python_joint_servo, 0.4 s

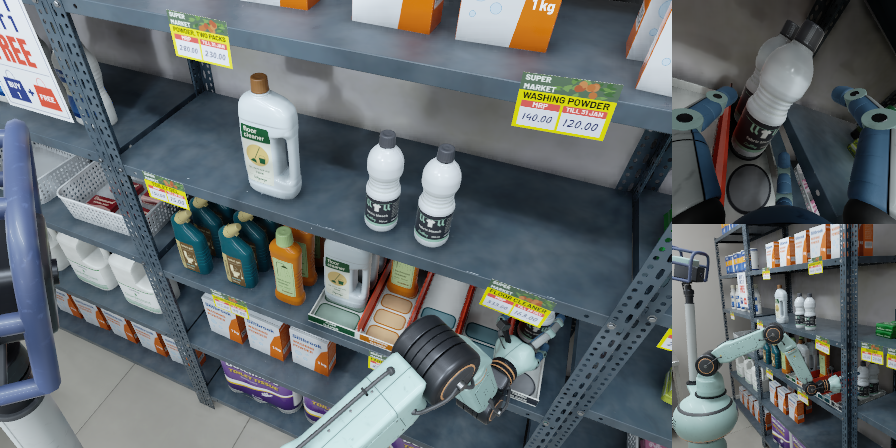R joints 31 58 94 -12 -68 97, 667 -362 120, 94 -35 0, -35 -94 0, 115, tips 0 -65 146, 57 33 147, -57 33 147. Torso joints 313. Base. Camera -122 -197 1071, 66 29 -69, 40 -91 0
arm.servo_j([0.544, 1.017, 1.648, -0.204, -1.186, 1.696])
arm.gripper.move(0.115)
arm.move_thumb(0.000, -0.065, 0.146)
arm.move_index(0.057, 0.033, 0.147)
arm.move_middle(-0.057, 0.033, 0.147)
torso.move(0.313)
base.move(0.000, 0.000, 0.000)

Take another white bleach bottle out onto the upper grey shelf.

arm.servo_j([0.526, 1.078, 1.465, -0.194, -1.063, 1.712])
